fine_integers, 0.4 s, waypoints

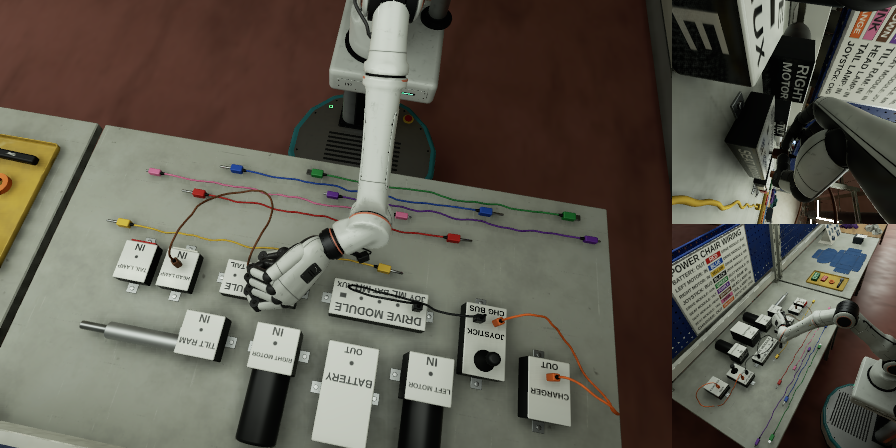R 771 -170 912, -7 -88 -46, 98 -14 13, 0, tips 24 52 154, 27 82 156, 9 64 89, -14 61 79, -31 59 72. Base. Camera 968 47 1790, -37 -6 -93, -18 98 1
77093,-17035,91194,17035,13702,-9030,6,2368,5165,15399,2692,8196,15608,904,6407,8912,-1419,6120,7947,-3124,5933,7212,0,0,0

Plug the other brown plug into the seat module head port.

76897,-17041,89830,17191,13318,-8617,0,2672,6655,14610,2888,6718,14819,906,6357,8937,-1440,6157,7930,-3042,5892,7245,0,17,-3
